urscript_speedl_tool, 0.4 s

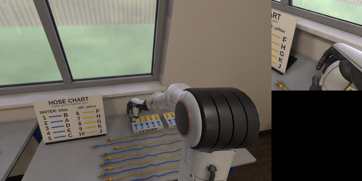R -46 612 596, -40 92 -5, -30 -7 95, 10, tips 25 44 155, 25 89 157, 9 62 105, -14 57 94, -30 56 85. Base. Camera 774, 0 56 83, 100 0 0

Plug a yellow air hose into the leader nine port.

speedl(in_tool([0.051, -0.058, 0.189, -0.08, 0.29, 0.40]), a=5)
rq_move(237)
set_thumb([0.000, 0.000, 0.000])
set_index([0.000, 0.000, 0.000])
set_middle([0.000, 0.000, 0.000])
set_ring([0.000, 0.000, 0.000])
set_little([0.000, 0.000, 0.000])
set_base([0.000, 0.000, 0.000])
